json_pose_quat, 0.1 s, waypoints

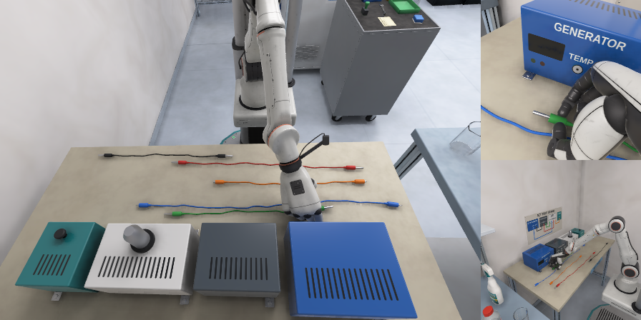R 651 196 847, -2 41 -91, 100 3 0, 2, tips 24 48 153, 26 79 156, 9 62 94, -14 59 84, -31 58 76. Base. Camera 955 -2 1564, -58 -7 -81, -3 100 -6
{"arm": {"position": [0.651, 0.196, 0.847], "rotation": [0.152, -0.680, -0.703, -0.144], "gripper": 0.002, "thumb": [0.024, 0.048, 0.153], "index": [0.026, 0.079, 0.156], "middle": [0.009, 0.062, 0.094], "ring": [-0.014, 0.059, 0.084], "little": [-0.031, 0.058, 0.076]}, "base": [0.000, 0.000, 0.000]}

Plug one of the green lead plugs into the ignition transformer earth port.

{"arm": {"position": [0.651, 0.198, 0.847], "rotation": [0.159, -0.678, -0.701, -0.153], "gripper": 0.000, "thumb": [0.025, 0.050, 0.154], "index": [0.026, 0.078, 0.155], "ring": [-0.015, 0.059, 0.084], "little": [-0.030, 0.058, 0.076]}, "base": [0.000, 0.001, 0.001]}
